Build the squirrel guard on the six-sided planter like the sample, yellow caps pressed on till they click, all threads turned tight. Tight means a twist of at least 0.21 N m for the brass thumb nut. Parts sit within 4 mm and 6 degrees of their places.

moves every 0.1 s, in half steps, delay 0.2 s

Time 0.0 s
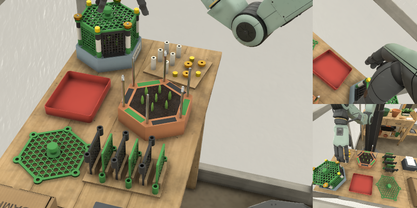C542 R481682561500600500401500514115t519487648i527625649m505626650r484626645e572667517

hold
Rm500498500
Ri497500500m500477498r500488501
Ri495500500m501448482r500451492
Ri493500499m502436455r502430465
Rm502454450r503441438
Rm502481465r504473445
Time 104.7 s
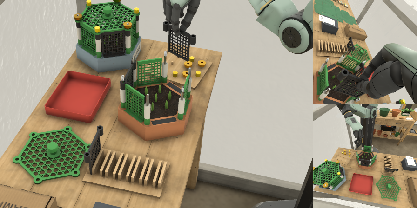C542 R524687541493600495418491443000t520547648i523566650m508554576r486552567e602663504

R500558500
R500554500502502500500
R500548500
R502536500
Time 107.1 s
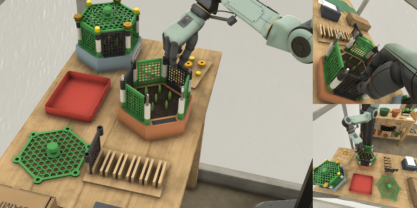C542 R524719541491599494416489446000t520545649i523568650m508554576r486552567e607666499

R500468500t501497500i500503500
R495446495t500492500i499507500m500499504r500498503
R474446468500512500500i498506500m500498508r500497507
R449462438500524498500t499495500m500498509r500497508
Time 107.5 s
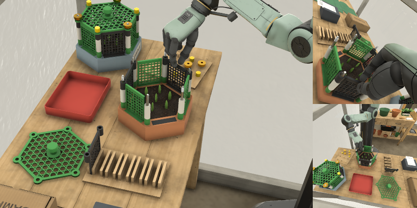C542 R524714541490599495416489446000t521543649i523570650m508554576r486552567e607666499

R433484416500530498500m500498505r500498508
R423498405500532498500m500499504
R419506402500534500500m500500503r500500503
R419508402500534500500r500500502
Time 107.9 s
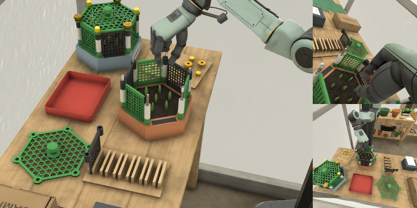C542 R512707526492600496408491462007t520537649i521575651m508552585r486548577e607668491

R419508402500534500500m500501502
R419508402502534500500m500501502r500500501
R419506402502534500500
R419506402500534500500
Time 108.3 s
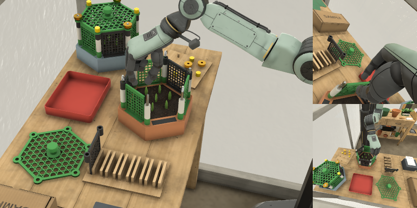C542 R494709505493600499401493488007t520537649i521575651m508552588r486548579e606670482

R417508402500534500500
R419512404500534500500
R427528413500532500500
R437548423500530500500
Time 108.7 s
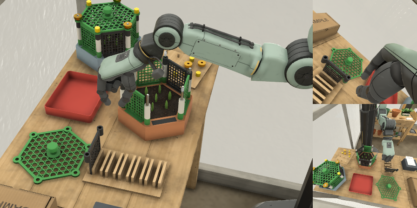C542 R476710483495600501401494514008t520537649i521575651m508553589r486548580e596667475

R457560448500524500500
R480562477500516502500
R497544494500508502500
R502516502
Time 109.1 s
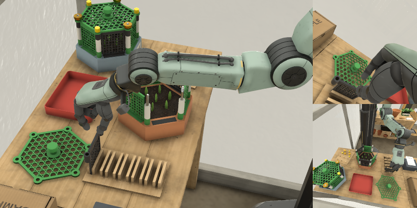C542 R464723469496600502406495535008t520537649i521575651m508553589r486548580e583661467

hold
hold
R500502500
hold
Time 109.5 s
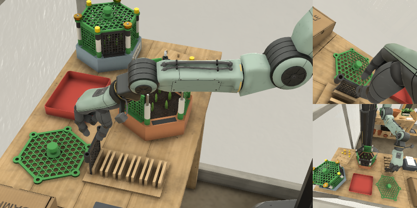C542 R464724469495600502407495536008t520537649i521575651m508553589r486548580e583661466

hold
R500500502500502500500
hold
hold
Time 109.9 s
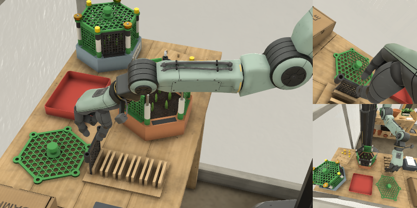C542 R464725469495600502407495536008t520537649i521575651m508553589r486548580e583661467

R500516500500498500500i500498500
R500530500t500501500i500497499
R500534500t500505499i500493498m500500499r500500499
R500530500t500502500i500499500m500500501r501500500
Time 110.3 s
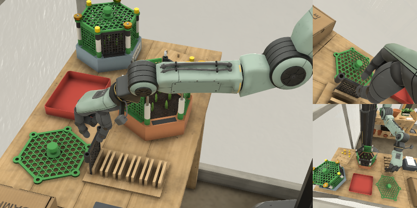C542 R464727469495600502407495536007t520537649i521574651m508553589r486548580e582661467

R502520498t500503499i500497499m499500500r500500499
Rt500506499i501494499m500500497r500501497
R500500500500498500500t500499500i500501500m500500501r500500501
Rt500501500i500499500m500499500r500500501
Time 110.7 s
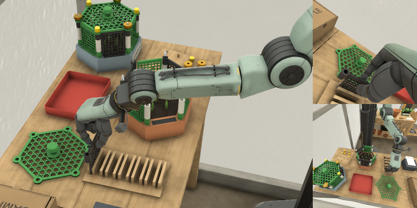C542 R464732469495600502407495536001t520541648i522570649m508553589r487548579e581661466

Rt499497501i499505501m500500502
Rt500498501
hold
R502498500
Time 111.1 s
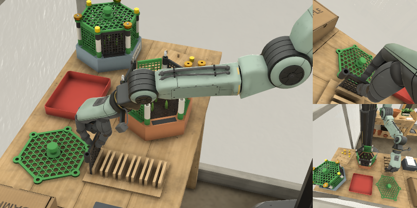C542 R464732469495600502406495535001t519541648i521570649m508552589r487548579e581661467

hold
hold
hold
Rt500504500i500498500
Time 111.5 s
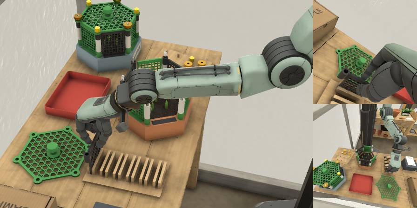C542 R464732469495600502406495535004t520540649i521572650m508553589r487548579e582661467

Rt500506500i500497501
Ri501496500
Rt500505500i501495500
Rt500505500i501494500
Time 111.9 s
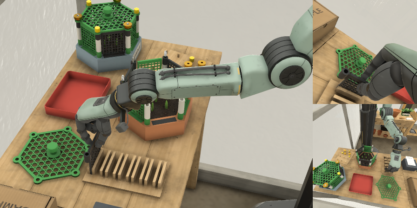C542 R464732469495600502406495535000t520544649i521570651m508553589r487548579e582661467

Rt500501500i500499500
Rt501506497i501494497m500500499r500500499
Rt501512495i502489495m500499496r500500496
Rt501515494i502485494
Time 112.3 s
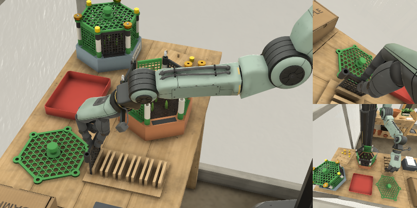C542 R464732469495600502406495535000t520545649i522568651m508553589r487548579e582661467

Rt501514495i502486495m500500496r500500496
R500486500m500500496r500500497
R500460500m500500496r500500497
R500430500500510500500m500500496r500501497
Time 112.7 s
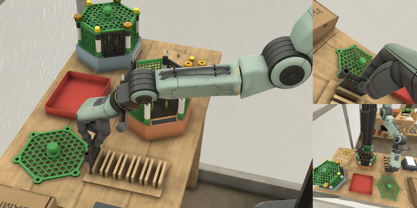C542 R464732469495600502406495535000t519547648i522567650m508552585r487549575e582661467

R502402500500528500500
R511388504500538498500m500500496r500501497
R525386516500542498500
R546400531500544498500m500501497r500501497
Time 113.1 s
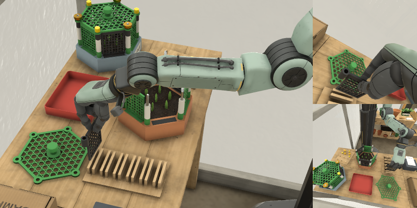C542 R465715469495600502412494548000t519547648i522567650m508552580r487549571e583661466

R564416544500544498500
R580434554502544498500
R589448560502544498500m500501499r500501499
R593462561502544498500
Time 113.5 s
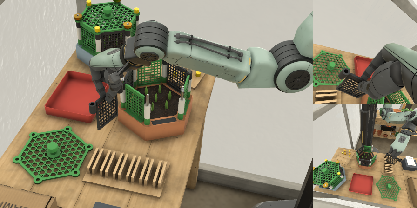C542 R476694477495600503432495573000t519547648i522567650m508553577r487551568e584662465

R596472563502546498500
R596476565502546498500
R596478567501544496500
R583488557501538496500
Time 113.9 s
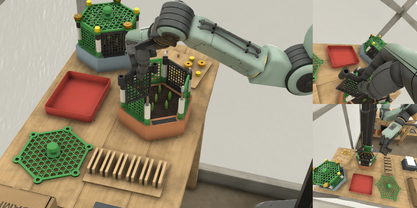C542 R497686491496600504461495592000t519547648i522567650m508554576r487551567e592666467

R557504539500528498500
R532510521502518498500
R512506508
hold
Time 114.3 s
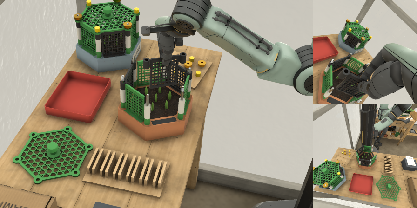C542 R513684502498600504485495599000t519547648i522567650m508554576r487551567e599668469

hold
hold
R502516500502502500500
R502534498504504499500
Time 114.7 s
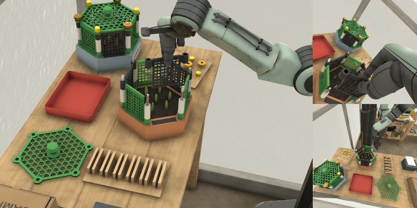C542 R513685502499600506486494599000t519547648i522567650m508554576r487551567e599668469

R500546498
R500552498
R500556500
R500556500
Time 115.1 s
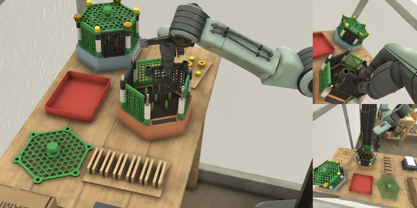C542 R514693502500600507488493599000t519547648i522567650m508554576r487551567e601669469

R500550500
R500542500
R502530500t503513496
R502520500
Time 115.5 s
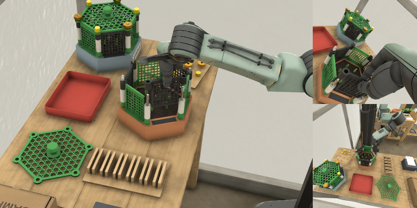C542 R513705502500600507488493599000t519547648i522567650m508554576r487551567e605670469

R500518500
R500518500
hold
hold
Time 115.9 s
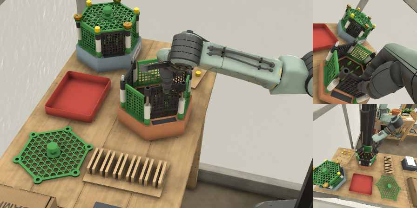C542 R514710502500600507488493599000t520547648i522567650m508554576r487551567e606671469

hold
R500500500
R500504500
R500518500
R500534500
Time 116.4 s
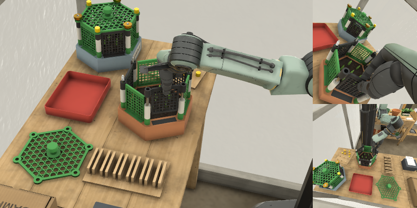C542 R514711502500600507488493599000t520547648i522567650m508554576r487551567e607671469

R500536500
R500532500
R500518500500500502500
hold
